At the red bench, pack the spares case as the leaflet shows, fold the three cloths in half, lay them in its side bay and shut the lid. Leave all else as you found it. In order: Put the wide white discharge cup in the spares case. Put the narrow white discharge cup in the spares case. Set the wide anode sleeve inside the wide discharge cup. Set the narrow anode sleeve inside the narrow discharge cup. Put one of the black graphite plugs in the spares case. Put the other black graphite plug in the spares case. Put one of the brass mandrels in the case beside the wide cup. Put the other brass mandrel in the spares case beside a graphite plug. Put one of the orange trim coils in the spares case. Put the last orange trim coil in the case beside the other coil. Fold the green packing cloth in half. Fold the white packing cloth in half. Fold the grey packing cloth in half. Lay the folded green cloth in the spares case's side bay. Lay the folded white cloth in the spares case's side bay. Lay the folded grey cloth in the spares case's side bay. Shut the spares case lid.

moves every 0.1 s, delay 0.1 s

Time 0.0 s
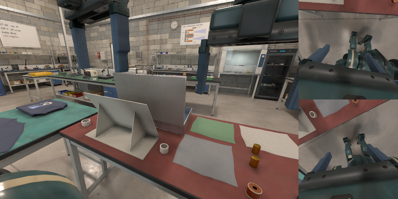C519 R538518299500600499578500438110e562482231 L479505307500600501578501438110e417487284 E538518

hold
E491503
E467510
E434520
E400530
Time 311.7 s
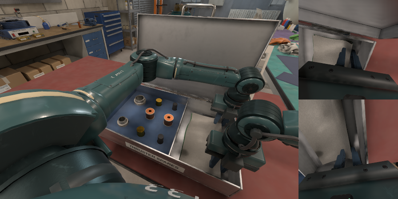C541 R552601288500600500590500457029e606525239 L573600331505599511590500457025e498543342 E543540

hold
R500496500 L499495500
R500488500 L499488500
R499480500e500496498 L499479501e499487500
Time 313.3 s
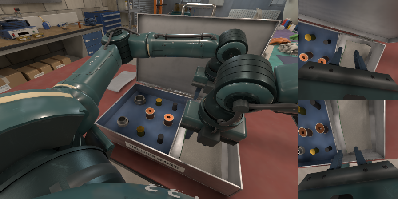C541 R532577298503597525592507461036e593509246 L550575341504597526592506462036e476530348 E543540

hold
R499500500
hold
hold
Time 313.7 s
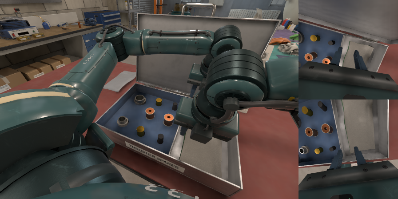C541 R530576299504596526592507462036e592509247 L548574342504596526592507462036e475529348 E543540

B500501500
B499503500
B498506500
B497509499
B496512499
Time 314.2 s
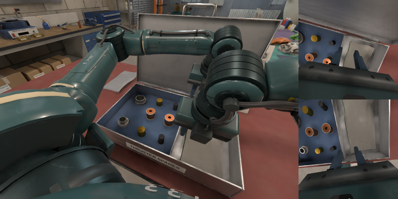C541 R530576299504596526592507462036e592509247 L548574342504596526592507462036e475529348 E543540

B495515499
B495518499
B494521498
B493524498
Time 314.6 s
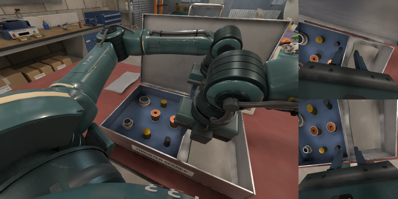C541 R530576299504596526592507462036e592509247 L548574342504596526592507462036e475529348 E543540

B492527498
B491529498
B490531498
B490532497
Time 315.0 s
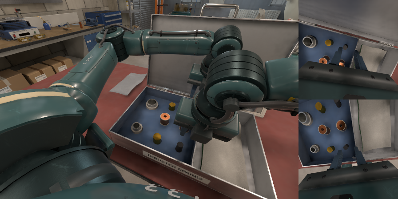C541 R530576299504596526592507462036e590509247 L548574342504596526592507462036e474529349 E543540

B490534497
B489536497
B488538497
B488539497
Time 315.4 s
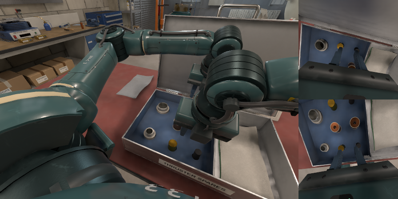C541 R530576299504596526592507462036e590509247 L548574342504596526592507462036e473529349 E543540

B488539497
B488540497
B488540497
B488540497
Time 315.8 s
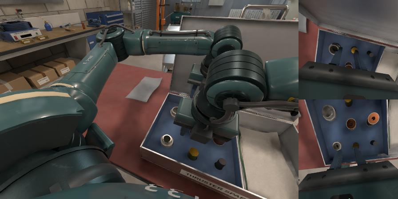C541 R530576299504596526592507462036e590509247 L548574342504596526592507462036e474529349 E543540

B487541497
B487540497
B488540497
L500500500 B488539497
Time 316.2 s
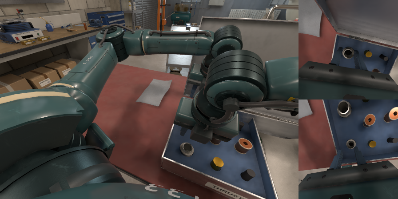C541 R530576299504596526592507462036e590509247 L548574342504596526592507462036e473529349 E543540

B489538497
B489536498
B489535498
B490533498
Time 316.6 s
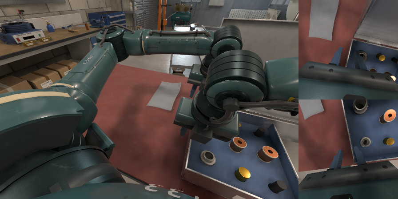C541 R530576299504596526592507462036e592509247 L548574342504596526592507462036e475529348 E543540

B491530497
R501500500 B491529497
B492526498
B492524499
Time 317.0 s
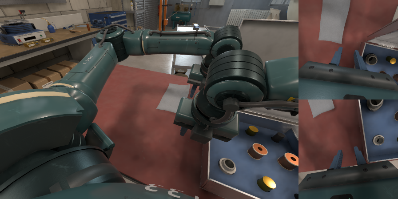C541 R530576299504596526592507462036e592509246 L548574342504596526592507462036e475529348 E543540

B493522499
B494519498
B495516498
B496512499
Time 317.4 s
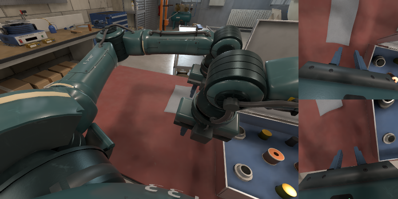C541 R530576299504596526592507462036e592509246 L548574342504596526592507462036e475529348 E543540

B497509500
B498506500
hold
hold
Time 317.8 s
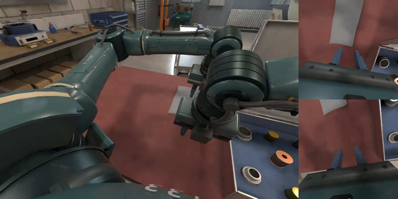C541 R530576299504596526592507462036e592509246 L548574342504596526592507462036e475529348 E543540

hold
hold
hold
R503504508 L503504508
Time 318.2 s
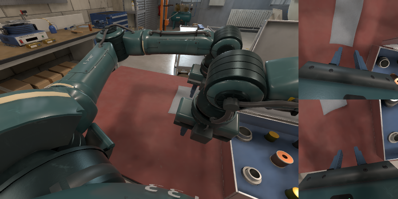C541 R530576299504596526592507462036e592509246 L548574342504596526592507462036e475529348 E543540

R507508518500500499500 L506508518
R510512527 L508512527
R512513532501500498500 L510514532
R513514534502500498500 L511515534
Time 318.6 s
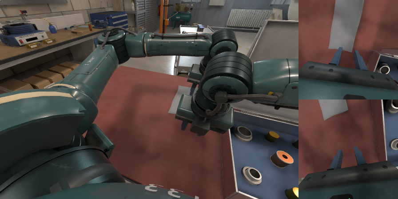C541 R534580309505596526592505462036e591513250 L551579352504596526592507462036e476532348 E543540

R514514534502500498500 L512515534
R514514533 L513514533
R515514533501500498500 L515514533
R516514533 L517514532e517503496
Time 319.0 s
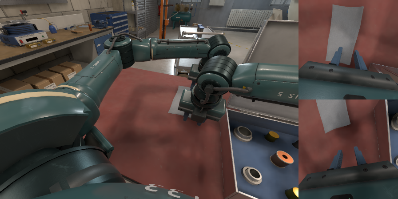C541 R539585321507596528592504462036e589517253 L556584364504597526592507462036e479535348 E543540

R518513532 L518513531
R519512531 L520511530
R519512531 L522512529
R520512531 L523512530
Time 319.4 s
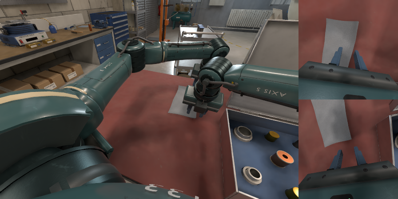C541 R548591336508596528593503462036e585526259 L565590379504597526592507462036e492538345 E543540

R519511529 L522511528
R515509523 L517508522
R510506516 L512505515
R505503508 L506502508
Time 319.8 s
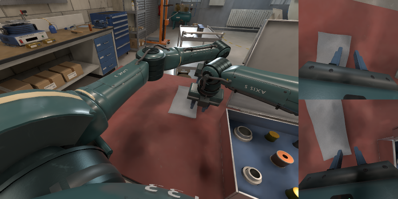C541 R554595346508596528592503462036e581531262 L572594388504597526592507462036e503541339 E543540

hold
R500500500500500500500
hold
hold
hold
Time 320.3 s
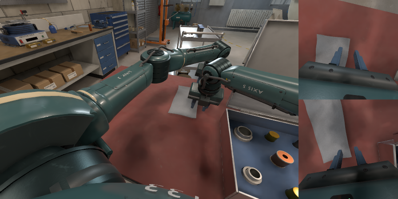C541 R555595347508596528593503462036e580532263 L573594389504596526592507462036e506541337 E543540

hold
hold
L500499499
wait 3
R500506500 L500507501
R501513500 L500514502
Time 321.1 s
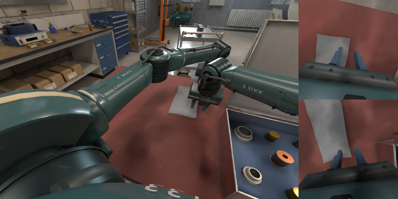C541 R555596347508596528593503462036e580533263 L573594389504596526592507462036e506541337 E543540

R501518500 L501518501
R500518500 L501517500
R500514500 L500514500
R500510500 L500510500
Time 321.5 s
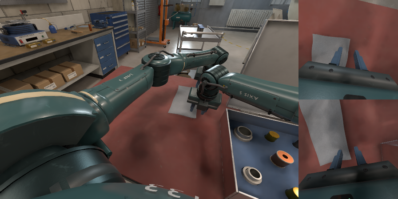C541 R555603347508596528593503462036e580536263 L573601390504596526592507462036e507545337 E543540

R500507500 L500507500
R499505500 L500506499
hold
R500503500
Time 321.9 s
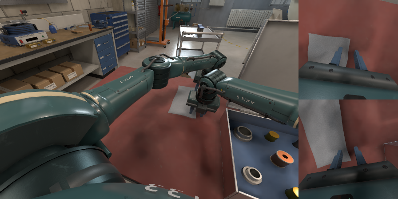C541 R555605347508596528592503462036e580537264 L573604390504596527592507462036e507546337 E543540

hold
hold
R498503500500500500494 L499503500500500501494
R497503501 L497503501
R497503501499500500494 L496503502
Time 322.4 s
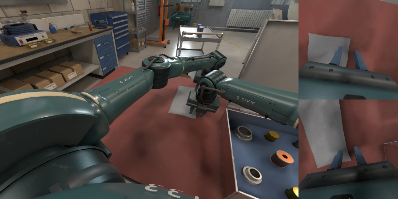C541 R555605347508595529593504462030e579537264 L573604390504596527592507462031e507546337 E543540

R497503501499500500494 L494502503499499501494
R497503501499500500494 L494502503
R496503501500500499494 L494502503500500501494
R497503501500500499494 L495502503
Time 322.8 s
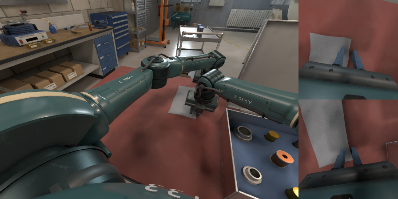C541 R553605348507596529593504462018e578538264 L571604390504596526593506463021e505546338 E543540

R497503501499500500494 L496502502500500500494
R496503501499500500495 L495502502
R495503501500500500496 L496502502500500500496
R496503501 L496502502
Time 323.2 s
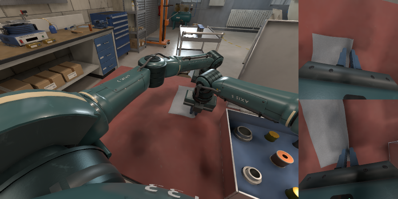C541 R552605348508595529593503462007e577538265 L570604391504596526592506462009e503546339 E543540

R498503501499500500497 L498502501500500501497
L499502501
L499502501500500500497
L499502501500500500500
